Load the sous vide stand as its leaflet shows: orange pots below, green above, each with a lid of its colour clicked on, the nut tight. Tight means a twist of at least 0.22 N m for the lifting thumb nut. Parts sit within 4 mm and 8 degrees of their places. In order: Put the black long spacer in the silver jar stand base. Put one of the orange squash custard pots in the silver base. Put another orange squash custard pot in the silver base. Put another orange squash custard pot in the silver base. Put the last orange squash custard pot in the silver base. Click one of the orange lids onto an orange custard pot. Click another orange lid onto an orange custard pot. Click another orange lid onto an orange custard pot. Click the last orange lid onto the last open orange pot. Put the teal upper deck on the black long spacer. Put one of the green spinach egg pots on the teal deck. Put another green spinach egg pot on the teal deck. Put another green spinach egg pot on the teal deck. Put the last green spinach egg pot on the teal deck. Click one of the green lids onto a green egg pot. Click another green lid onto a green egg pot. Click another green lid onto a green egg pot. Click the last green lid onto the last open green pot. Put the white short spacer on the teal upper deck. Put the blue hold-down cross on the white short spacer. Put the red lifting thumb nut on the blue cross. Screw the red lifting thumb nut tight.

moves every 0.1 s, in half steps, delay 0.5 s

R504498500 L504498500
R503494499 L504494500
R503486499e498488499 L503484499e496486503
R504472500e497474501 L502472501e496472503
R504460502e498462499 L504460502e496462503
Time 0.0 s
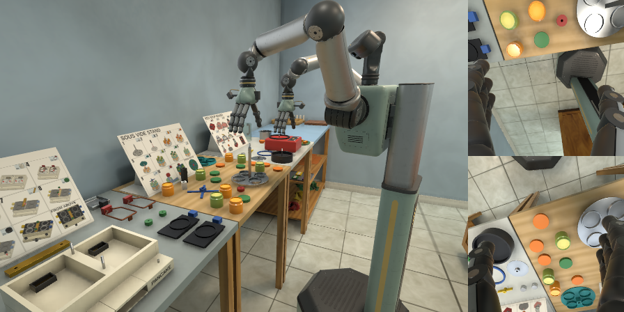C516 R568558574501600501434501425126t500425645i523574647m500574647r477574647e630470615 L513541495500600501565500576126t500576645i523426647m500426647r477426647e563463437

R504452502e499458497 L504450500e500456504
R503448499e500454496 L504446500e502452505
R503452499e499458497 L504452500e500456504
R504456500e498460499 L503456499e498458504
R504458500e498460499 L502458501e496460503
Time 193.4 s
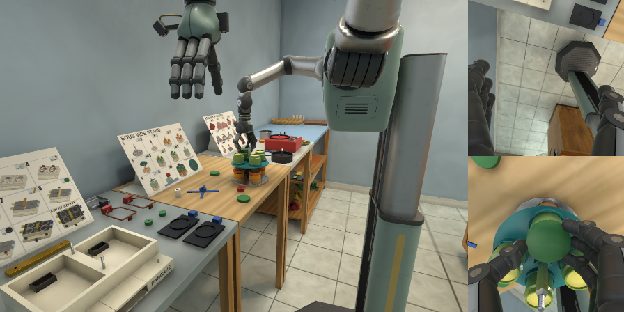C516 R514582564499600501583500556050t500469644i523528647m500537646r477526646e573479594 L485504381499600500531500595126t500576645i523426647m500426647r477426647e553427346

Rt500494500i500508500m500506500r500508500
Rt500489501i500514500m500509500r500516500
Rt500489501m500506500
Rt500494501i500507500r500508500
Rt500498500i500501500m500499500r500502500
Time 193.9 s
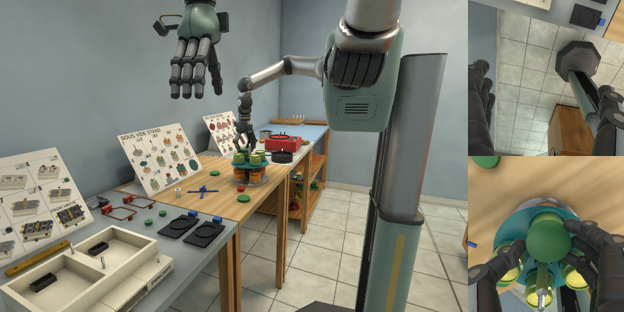C516 R514582564499600501583500556055t500466644i523530647m500539646r477528646e573479594 L485504381499600500531500595126t500576645i523426647m500426647r477426647e553427346

Rm500498500r500499500
R502482501m500497500
R499464506m500497500
R487476538500512500500m500497500
R473502576500526500500
R451532578498536499500
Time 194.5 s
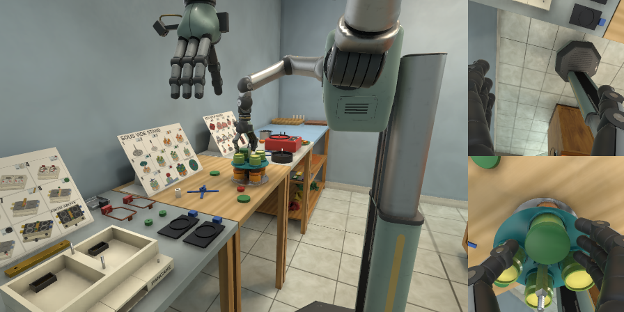C516 R514582564499600501583500556071t500456645i523542647m500545647r477542646e573479594 L485504381499600500531500595126t500576645i523426647m500426647r477426647e553427346

R427552559497544501500
R413560525499548502500
R406560499500548500500
R406556482500546500500
R408552473499544502500
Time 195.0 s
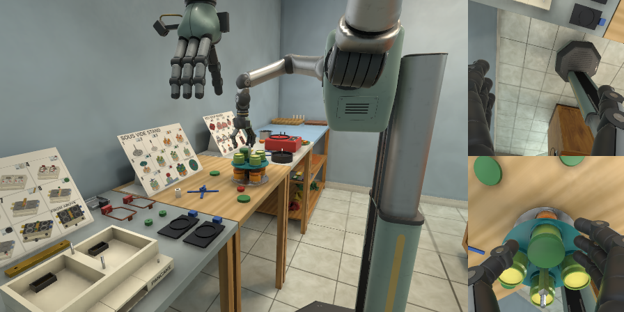C516 R509579575500600501590500544068t500457645i523542647m500542647r477542646e572480593 L485504381499600500531500595126t500576645i523426647m500426647r477426647e553427346

R427542476501536503500
R449530481502524501500
R472516488501514503500
R493504496
hold
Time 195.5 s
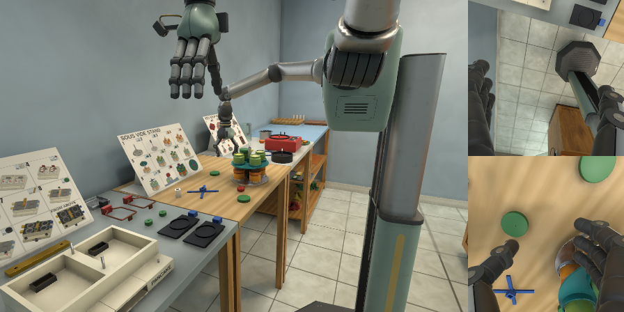C516 R484596579501600500600499502067t500457645i523542647m500542647r477542646e549492579 L484504381499600500531500595126t500576645i523426647m500426647r477426647e553427346

R504498502500500500500
R502498501
hold
R503500499
R502516501
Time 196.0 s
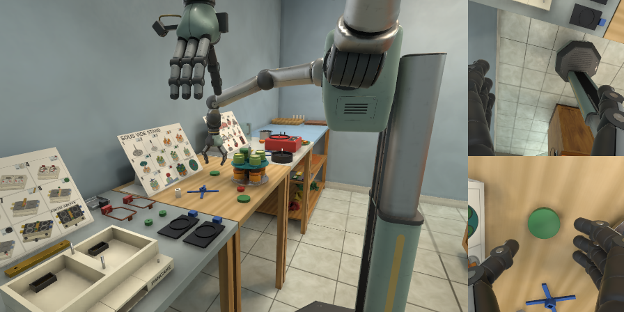C516 R474601575500600500599500486067t500457645i523542647m500542647r477542646e542497572 L485504381500600500531500595126t500576645i523426647m500426647r477426647e553427346

R500536500
R498552499
R498560499
R502550501
R504534500
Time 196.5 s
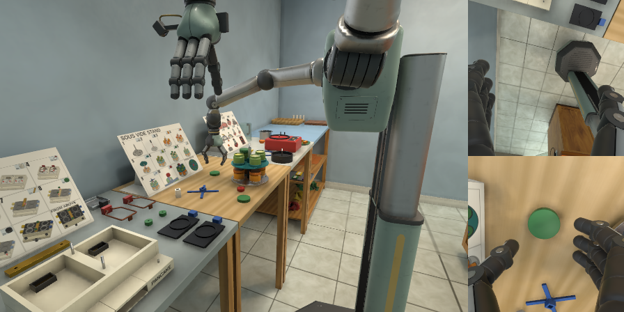C516 R474602575500600500599500486067t500457645i523542647m500542647r477542646e541498571 L485504381500600500531500595126t500576645i523426647m500426647r477426647e553427346

R503514499
hold
hold
hold
Rt500501500i500499500m500499500r500499500
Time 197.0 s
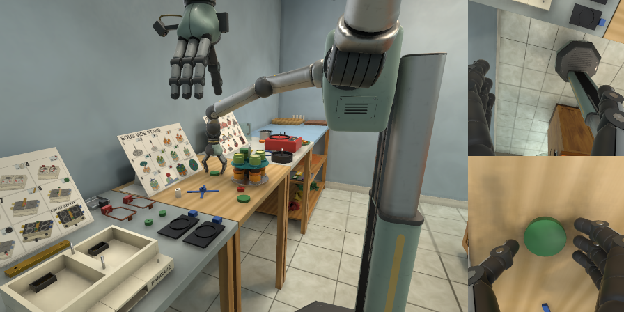C516 R473616575500600500599500486067t500457645i523542647m500542647r477542646e538507565 L484504381500600500531500595126t500576645i523426647m500426647r477426647e553427346

Rt500505500i500495500m500495500r500495500
hold
R503504499t500505500r500495500
Rt500505500i500495500m500495500r500495500
Rt500505500i500495500m500495500r500495500
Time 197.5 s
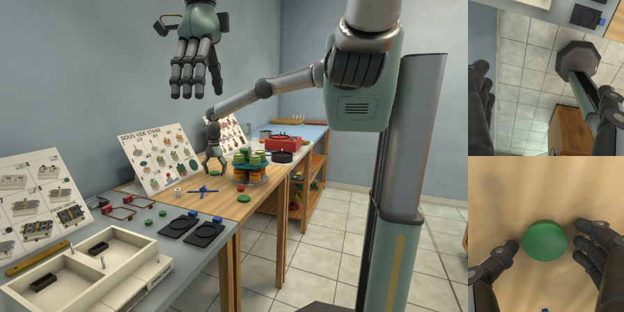C516 R473616575500600501599500486067t500457645i523542646m500542646r477542646e538507565 L485504381499600500531500595126t500576645i523426647m500426647r477426647e553427346

Rt500505500m500495500r500495500
Rt500505500i500495500m500495500r500495500
Rt500505500i500495500m500495500r500495500
Rt500501500r500495500
Rt500499500i500495500m500500501r500495500
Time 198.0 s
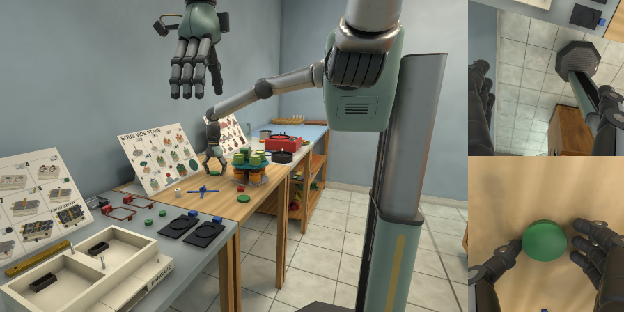C516 R474616575501600501599499486059t500462645i523539646m500539646r477537646e538508564 L485504381499600500531500595126t500576645i523426647m500426647r477426647e553427346

Rt500499500r500495500
Ri500495500r500495500
Ri500495500r500495500
Ri500495500r500495500
Ri500495500r500501500
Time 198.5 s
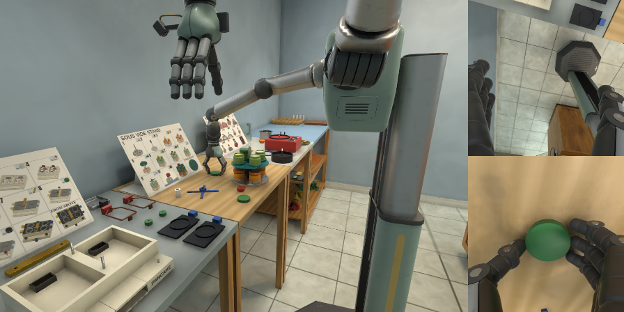C516 R474616575501600500599499486053t500466645i523535646m500537646r477531646e538508564 L485504381499600500531500595126t500576645i523426647m500426647r477426647e553427346

Ri500495500r500501500
Rt500503500i500499500m500498500r500499500
Rt500516496i500494498m500492499r500492498
Rt500527492i500488497m500486498r500486496
Rt500531489i500484496m500482497r500483495
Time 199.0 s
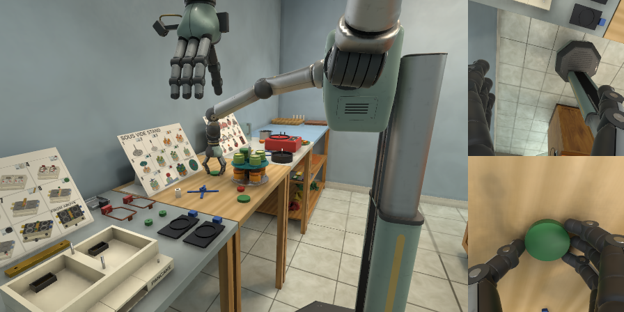C516 R473616575501600500599500486055t500465645i523529646m500538647r477526647e538507564 L485504381499600500531500595126t500576645i523426647m500426647r477426647e553427346

hold
Rt500529489i500481495m500481497r500482495
R502486501
R504462500
R520430497499506502500
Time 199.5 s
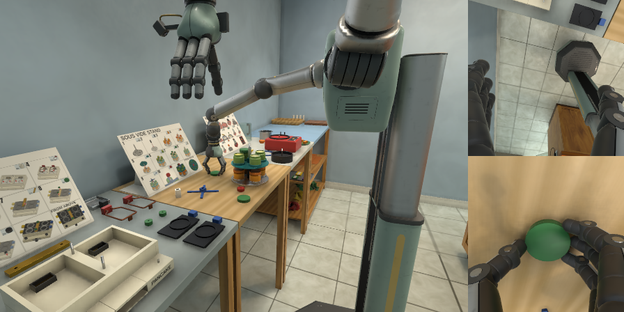C516 R473616575500600500599500486050t500469644i523528646m500537646r477525646e538508564 L485504381499600500531500595126t500576645i523426647m500426647r477426647e553427346

R541406490500514500500e543434560
R555392485500520500500e554426561
R561394482498522499500
R563392483498524499500e559436548
R563394483498524499500e553424533
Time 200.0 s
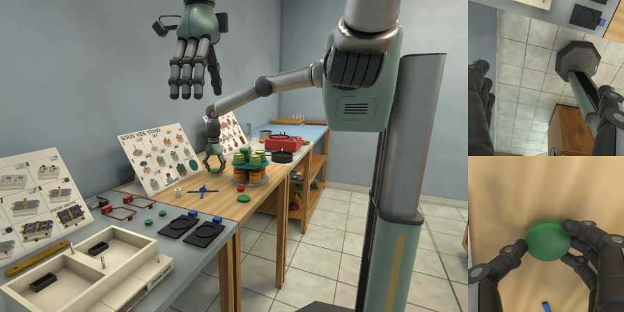C516 R475609575500600500599500484049t500469644i523527646m500536646r477525646e541502570 L484504381500600500531500595126t500576645i523426647m500426647r477426647e553427346

R566398480498526499500e553418524
R574404477499528497500e555422519
R584418476499530497500e564446524
R592430473499534497500e568452521
R602458471499540497500e571476525
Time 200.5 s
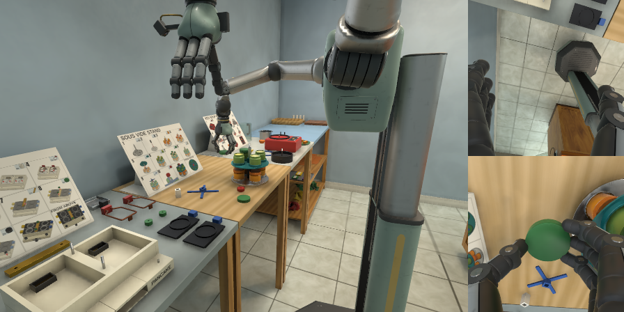C516 R490580570499600500593501464049t500469644i523527646m500536646r477525646e558482585 L485504381500600500531500595126t500576645i523426647m500426647r477426647e553427346

R608490469499542497500e568500525
R606522468498542499500
R594542469498538499500
R565550477499528497500
R532548485499516497500
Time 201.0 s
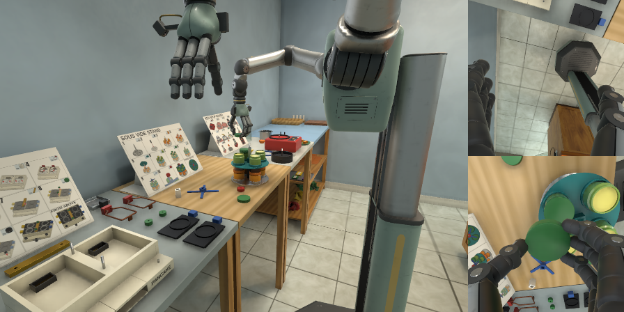C516 R513560563499600501578501437049t500469644i523527646m500536646r477525646e577468593 L485504381500600500531500595126t500576645i523426647m500426647r477426647e553427346

R512532490
hold
R501500498500500500500
hold
hold
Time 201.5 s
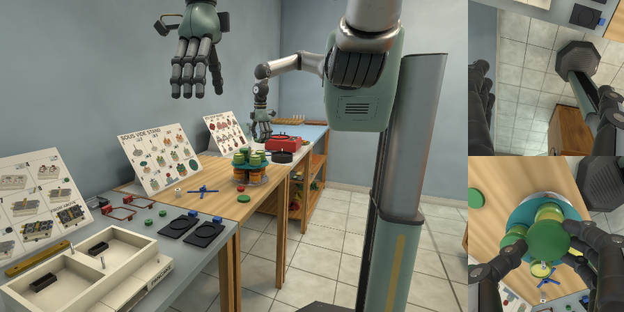C516 R533570556500600501556501417049t500469644i523527646m500536646r477525646e588475598 L485504381499600500531500595126t500576645i523426647m500426647r477426647e553427346

R501516503
R496536503
R497542501
R499536502e484508496
R502528501
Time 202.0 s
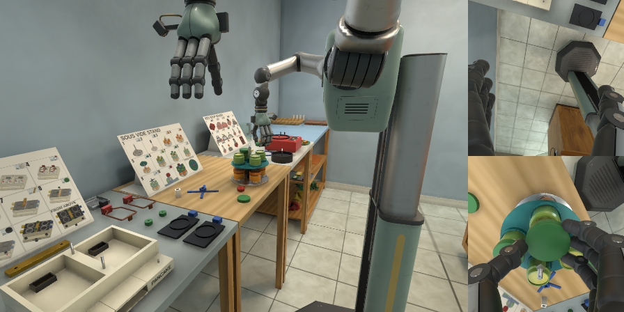C516 R533572556500600500556500417049t500469644i523527646m500536646r477525646e587475598 L485504381499600500531500595126t500576645i523426647m500426647r477426647e553427346

R503518499
R503514499
R501514498
R501516498
R500520500
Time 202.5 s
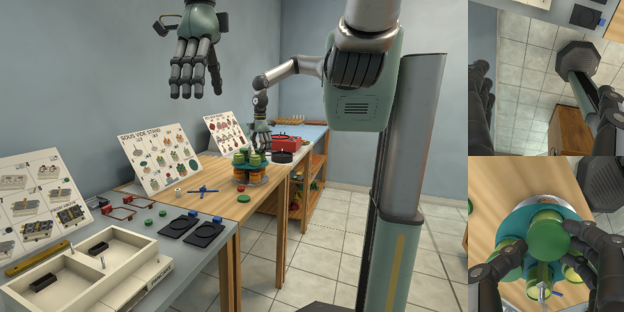C516 R532581556500600500556500417049t500469644i523527646m500536646r477525646e584478597 L485504381500600500531500595126t500576645i523426647m500426647r477426647e553427346

R500520500t500530489i500483496m500483497
hold
R501508498
R504496497
R504494497
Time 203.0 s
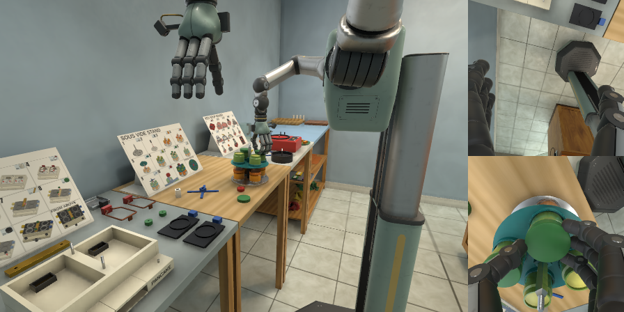C516 R533583557500600501556501417049t500469644i523527646m500536646r477524646e584479597 L485504381499600500531500595126t500576645i523426647m500426647r477426647e553427346

hold
hold
hold
Rt500526491i500486496m500486497r500486496
Rt500511498i500494499m500494500r500494499
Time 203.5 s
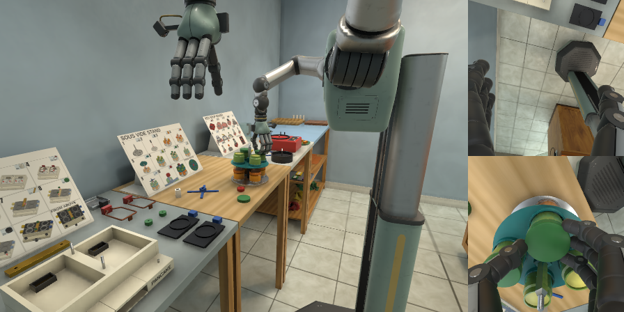C516 R533582556500600500556500417049t500469644i523527646m500536646r477524646e585479598 L484504381500600500531500595126t500576645i523426647m500426647r477426647e553427346

Rt500499500i500500501m500500501r500500501
Ri500501500m500501500r500501500
hold
Rt500500499i500501499m500501499r500501499
Rt500499500i500502500m500502500r500502500
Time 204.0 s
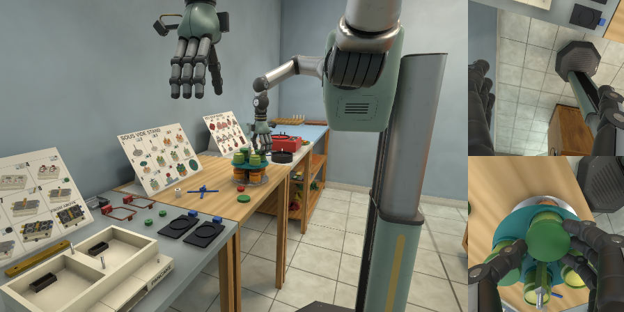C516 R533582556500600500556500417050t500469644i523528646m500536646r477524646e585479598 L485504381499600500531500595126t500576645i523426647m500426647r477426647e553427346

Rt500494500i500508500m500506500r500508500
Rt500489501i500514500m500509500r500517500
Rt500489501i500512500m500507500r500517500
Rt500494501i500506500m500503500r500510500
Rt500498500r500503500
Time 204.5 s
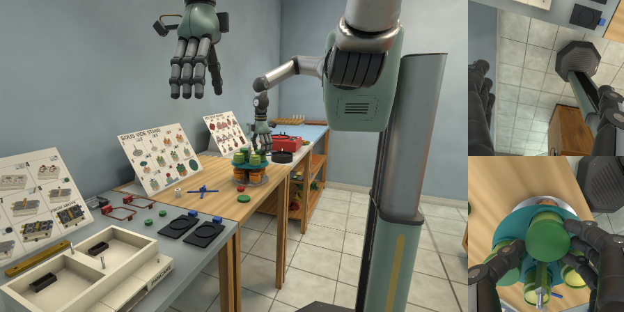C516 R533582556500600500556500417055t500466644i523530646m500538646r477526646e585479598 L485504381499600500531500595126t500576645i523426647m500426647r477426647e553427346

Rm500498500r500499500
R503478499t500501500m500497500
R504454497500502500500m500497500
R495438466500518500500m500497500
R480430429500536500500e444454474
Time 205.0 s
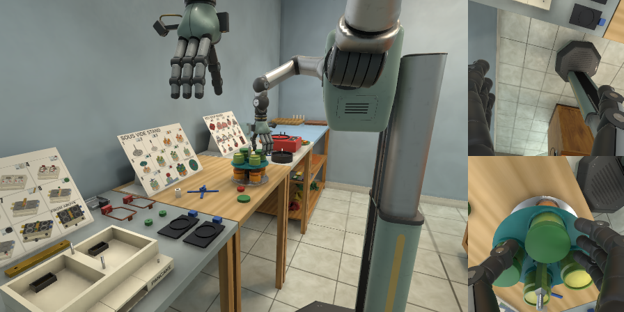C516 R533582556500600500556500417072t500456645i523542647m500545647r477543647e585479598 L485504381499600500531500595126t500576645i523426647m500426647r477426647e553427346

R468434403501546498500m500499500e414446458
R461446391498550499500e406438443
R460476390498552499500e399452433
R461506391498552499500e395480429
R465540397498550499500
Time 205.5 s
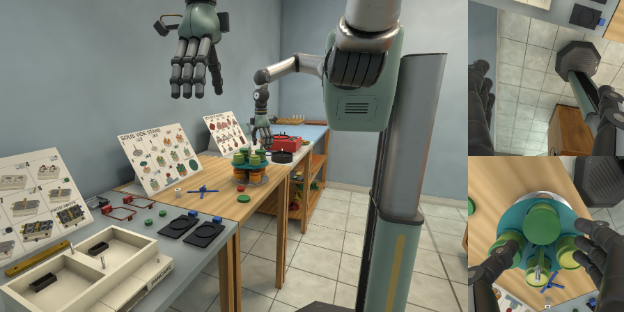C516 R531570549499600500544501410067t500457645i523542647m500542647r477542647e581473595 L485504382499600500531500595126t500576645i523426647m500426647r477426647e553427346

R468566405497548501500
R471584416497542501500
R473596421499540502500
R474600428499538502500
R476600432499534502500
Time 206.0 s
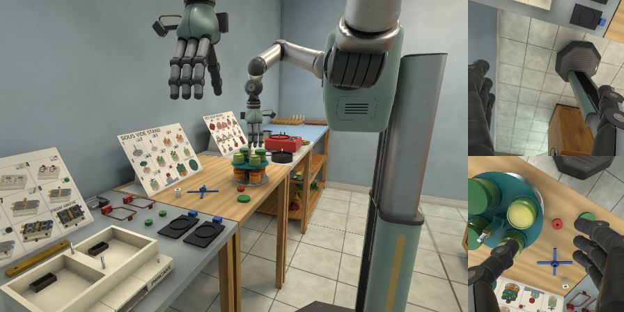C516 R520567520501600501498501400067t500457645i523542647m500542647r477542647e553465577 L485504381499600500531500595126t500576645i523426647m500426647r477426647e553427346

R481582445499528502500
R488560462499522502500
R493532483
R499512497499504502500
hold
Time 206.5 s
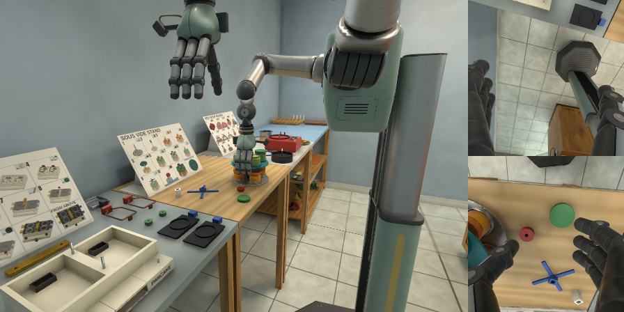C516 R512593498501600501462501407067t500457645i523542647m500542647r477542647e532484558 L484504381499600500531500595126t500576645i523426647m500426647r477426647e553427346

hold
hold
hold
R500518504
R498540508
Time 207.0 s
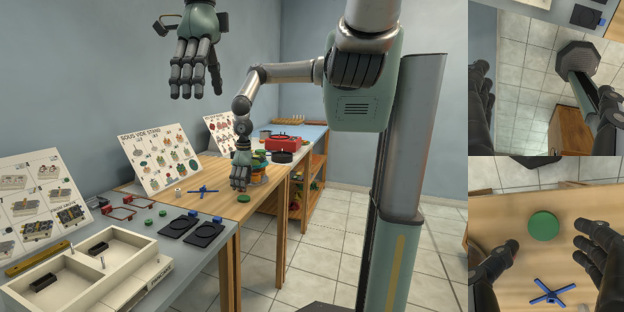C516 R510601493500600501453501412067t500457645i523542647m500542647r477542647e529492553 L485504381499600500531500595126t500576645i523426647m500426647r477426647e553427346

R500558509
R501562507499500502500
R500550504
R501530503
R504512502
